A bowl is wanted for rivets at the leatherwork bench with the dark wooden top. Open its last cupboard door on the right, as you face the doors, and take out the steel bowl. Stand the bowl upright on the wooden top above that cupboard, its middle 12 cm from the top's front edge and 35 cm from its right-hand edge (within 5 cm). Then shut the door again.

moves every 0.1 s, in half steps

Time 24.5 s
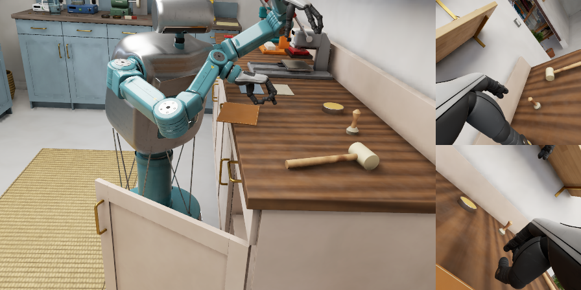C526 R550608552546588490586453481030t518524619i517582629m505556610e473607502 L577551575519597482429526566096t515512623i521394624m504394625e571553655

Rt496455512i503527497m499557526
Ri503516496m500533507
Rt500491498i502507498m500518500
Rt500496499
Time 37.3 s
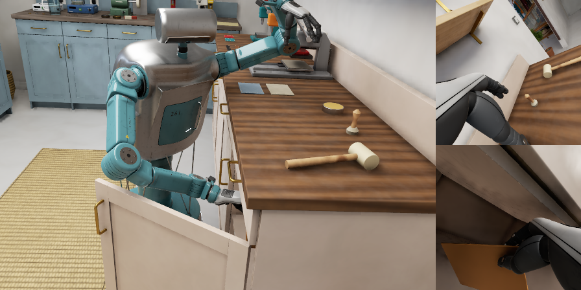C526 R545696511565576496569439460000t516541624i522554625m502553625e437640492 L577558575519597482429526566096t515512623i521394624m504394625e578570641

R591510492475518486500e589536549
R584500492472518483500
R578490491473518480500
R574488492473516480500
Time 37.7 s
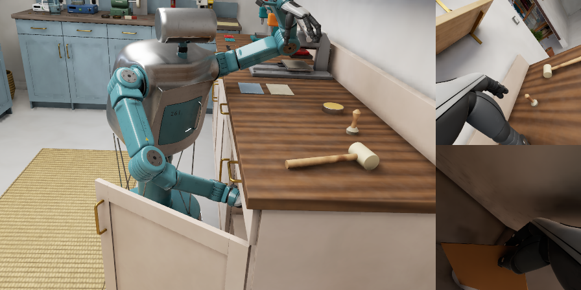C526 R563696508571565474556425465000t516541624i522554625m502553625e454647503 L577558575519597483429526566096t515512623i521394624m504394625e578570641

R569486488475514484500
R566486488479512488500
R556490485486510495500
R546494488492508499500
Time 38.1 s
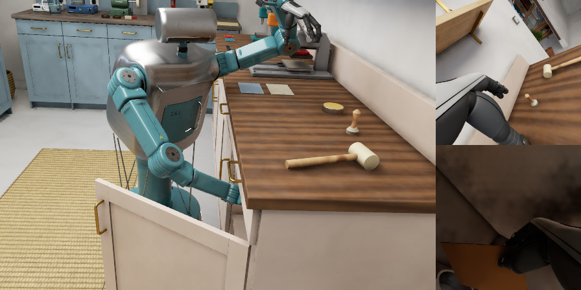C526 R576694505572557460549418471000t516541624i522554625m502553625e467650515 L577558575519597482429526566096t515512623i521394624m504394625e578570641

R528496491
R512498496
Rt501531485
hold
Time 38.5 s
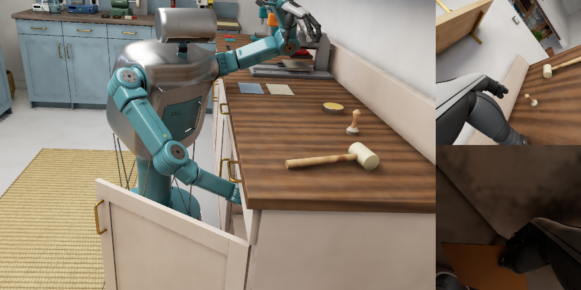C526 R578693504572556459548417471000t515541624i522554625m502553625e471649519 L577558575519597482429526566096t515512623i521394624m504394625e578570641

hold
R514510495501500504500
R526520491503502508500
R530522490506502511500
